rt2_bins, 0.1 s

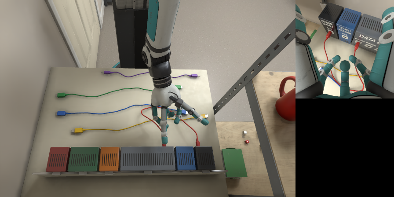R 580 -13 105, 68 15 -72, -44 -70 -56, 95, tips 0 -125 123, 111 -36 129, 12 16 147, 13 -17 93, -19 -7 147. Base. Camera 768 -174 756, -41 13 -90, 19 98 6

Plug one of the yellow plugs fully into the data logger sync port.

0 126 132 128 126 128 141 102 128 128 128 128 128 128 128 128 128 128 128 128 128 128 128 128 128 128
